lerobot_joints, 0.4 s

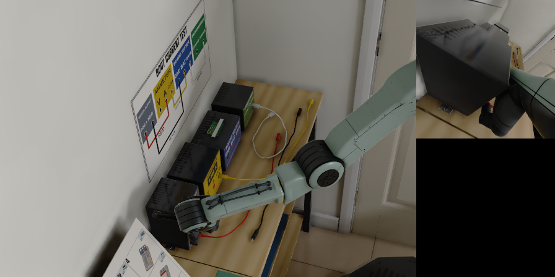R joints -49 47 42 -29 -105 129, 574 407 39, 10 11 -99, 16 -98 -9, 0, tips 21 43 128, 25 66 132, 8 54 76, -13 52 67. Torso joints 675. Base. Camera -58 1184 1389, 42 -58 -70, -85 -51 -8
{"j1.pos": -49.1, "j2.pos": 46.6, "j3.pos": 42.3, "j4.pos": -28.6, "j5.pos": -104.5, "j6.pos": 128.9, "grip.pos": 0, "thumb_x.pos": 20.5, "thumb_y.pos": 43.1, "thumb_z.pos": 128.3, "index_x.pos": 24.6, "index_y.pos": 65.9, "index_z.pos": 131.6, "middle_x.pos": 8.4, "middle_y.pos": 53.8, "middle_z.pos": 75.8, "ring_x.pos": -13.4, "ring_y.pos": 52.1, "ring_z.pos": 67.1, "t1.pos": 674.6, "forward.pos": 0.0, "left.pos": 0.0, "turn_left.pos": 0.0}

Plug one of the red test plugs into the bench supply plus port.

{"j1.pos": -49.2, "j2.pos": 46.0, "j3.pos": 43.6, "j4.pos": -28.6, "j5.pos": -105.1, "j6.pos": 128.5, "grip.pos": 1, "thumb_x.pos": 20.5, "thumb_y.pos": 39.7, "thumb_z.pos": 128.5, "index_x.pos": 24.6, "index_y.pos": 69.4, "index_z.pos": 131.7, "middle_x.pos": 8.4, "middle_y.pos": 53.5, "middle_z.pos": 76.0, "ring_x.pos": -13.4, "ring_y.pos": 52.1, "ring_z.pos": 67.1, "t1.pos": 674.6, "forward.pos": 0.0, "left.pos": 0.0, "turn_left.pos": 0.0}
